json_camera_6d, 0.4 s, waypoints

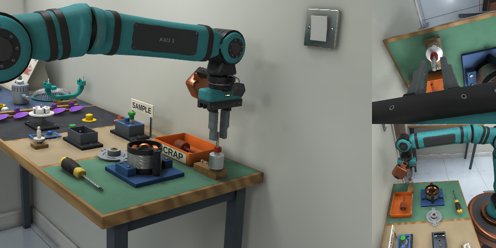R 82 27 1215, -4 97 25, -78 12 -61, 24. Camera 442, 4 -97 -25
{"arm": {"position": [0.082, 0.027, 1.215], "rotation": [0.621, 0.221, -0.752, -0.783, 0.124, -0.609], "gripper": 0.024}}

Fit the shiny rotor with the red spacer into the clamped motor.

{"arm": {"position": [0.082, 0.027, 1.215], "rotation": [0.621, 0.222, -0.752, -0.783, 0.123, -0.610], "gripper": 0.000}}
